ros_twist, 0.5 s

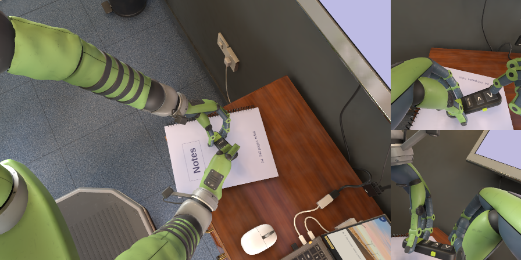R 659 -7 122, 62 34 -71, 62 35 71, 0, tips 22 48 91, 15 41 143, 6 33 81. L 653 54 74, 6 -59 -81, -98 -18 5, 28, tips 14 -21 147, 23 -64 144, 7 -65 144. Camera 485 -152 944, 14 28 -95, 88 -47 -1

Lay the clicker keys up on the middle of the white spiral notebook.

right_twist: {linear: {x: 0.000, y: -0.003, z: 0.003}, angular: {x: 0.00, y: 0.00, z: 0.00}}
right_gripper: {position: 0.000}
right_thumb: {thumb_x: 0.000, thumb_y: 0.000, thumb_z: 0.000}
right_index: {index_x: 0.000, index_y: 0.000, index_z: 0.000}
right_middle: {middle_x: 0.000, middle_y: 0.000, middle_z: 0.000}
left_twist: {linear: {x: -0.001, y: -0.001, z: 0.000}, angular: {x: 0.00, y: -0.01, z: 0.00}}
left_gripper: {position: 0.014}
left_thumb: {thumb_x: 0.004, thumb_y: -0.001, thumb_z: -0.002}
left_index: {index_x: 0.000, index_y: 0.000, index_z: 0.000}
left_middle: {middle_x: 0.000, middle_y: 0.000, middle_z: 0.000}
